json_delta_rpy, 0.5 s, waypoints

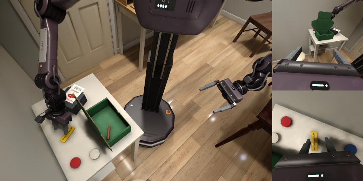R 449 -439 60, 38 -7 -92, -21 -98 -1, 50. L 223 241 219, 43 -84 -33, -89 -46 4, 110. Base. Camera 636 -36 801, -56 -9 -83, -19 98 3

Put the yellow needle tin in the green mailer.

{"right": {"position": {"x": 20.3, "y": 13.2, "z": -42.2}, "rotation": {"roll": -0.2, "pitch": 0.0, "yaw": -3.2}}, "left": {"position": {"x": 0.4, "y": 0.3, "z": -0.1}}}
